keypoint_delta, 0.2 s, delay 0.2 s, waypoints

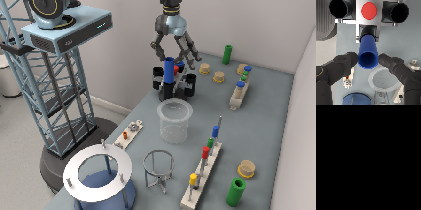R 47 487 862, 1 100 0, 94 -1 -34, 34, tips 0 -30 176, 30 108 170, 0 27 178, -30 99 175. Base. Camera 746, 0 65 76, 100 0 0

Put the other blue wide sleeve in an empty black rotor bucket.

R500560500513500495487500505t500510497i500501499m500485495r500500500 B500500500
